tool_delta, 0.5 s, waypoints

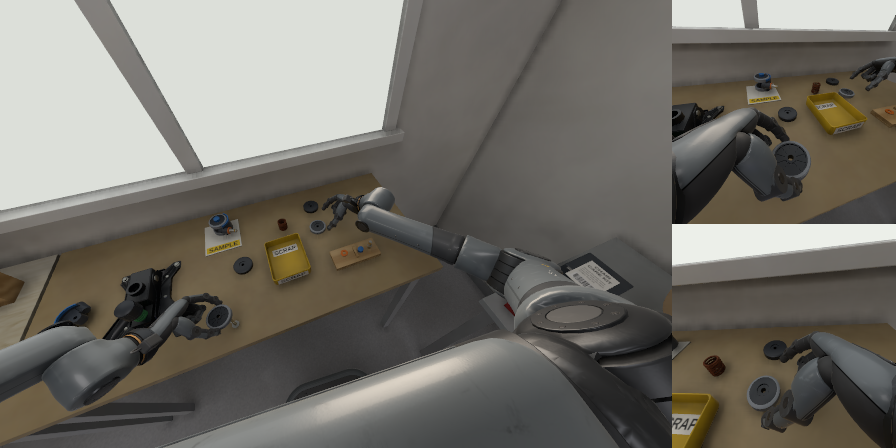R -26 607 518, -63 76 -16, -15 8 99, 51, tips 17 0 124, 28 92 125, 6 44 74, -13 40 67. L -302 578 166, 58 80 15, 37 -10 -93, 35, tips 16 -11 124, 27 -81 125, 6 -45 64, -13 -42 57. Base. Camera 664, 0 78 62, 100 0 0

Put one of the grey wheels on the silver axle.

R500500500500500500501t500500500i500500500m500500500r500500500 L507502513500500500485t502487499i499513498m500500500r500499499 B500500500
